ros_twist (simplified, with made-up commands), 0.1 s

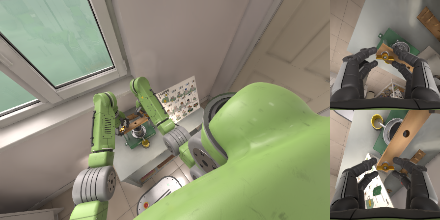R 505 -213 213, 0 0 -100, 86 51 0, 35, tips 18 -25 146, 18 26 147, -18 25 147, -18 -25 147. L 511 -43 212, -1 0 -100, 52 -86 0, 35, tips 19 26 147, 18 -25 146, -18 -25 147, -18 25 147. Base. Camera 92 -46 852, 47 -36 -81, -61 -79 0

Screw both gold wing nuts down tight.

right_twist: {linear: {x: 0.000, y: 0.000, z: 0.000}, angular: {x: 0.00, y: 0.00, z: 2.14}}
right_gripper: {position: 0.035}
right_thumb: {thumb_x: 0.000, thumb_y: 0.000, thumb_z: 0.000}
right_index: {index_x: 0.000, index_y: 0.000, index_z: 0.000}
right_middle: {middle_x: 0.000, middle_y: 0.000, middle_z: 0.000}
right_ring: {ring_x: 0.000, ring_y: 0.000, ring_z: 0.000}
left_twist: {linear: {x: 0.002, y: 0.001, z: 0.004}, angular: {x: 0.01, y: 0.00, z: 2.09}}
left_gripper: {position: 0.035}
left_thumb: {thumb_x: 0.000, thumb_y: 0.000, thumb_z: 0.000}
left_index: {index_x: 0.000, index_y: 0.000, index_z: 0.000}
left_middle: {middle_x: 0.000, middle_y: 0.000, middle_z: 0.000}
left_ring: {ring_x: 0.000, ring_y: 0.000, ring_z: 0.000}
cmd_vel: {linear: {x: 0.000, y: 0.000}, angular: {z: 0.00}}
